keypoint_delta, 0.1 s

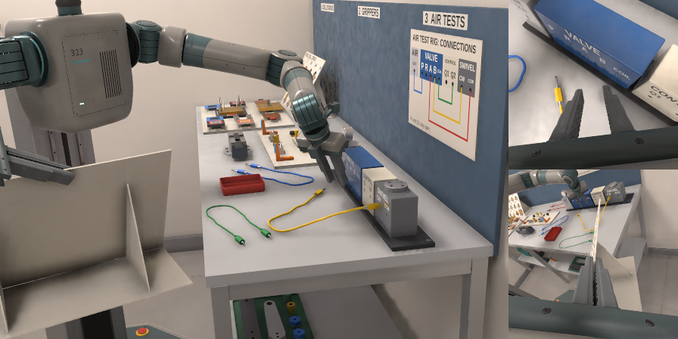R -349 288 915, 61 49 62, 39 50 -77, 3. L 200 518 1465, 33 87 38, 76 0 -65, 34. Base. Camera 1450, -2 31 95, 100 6 0

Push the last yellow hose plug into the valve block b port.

R500500500501501496498497503 L498506508498499504497499502 B500500500
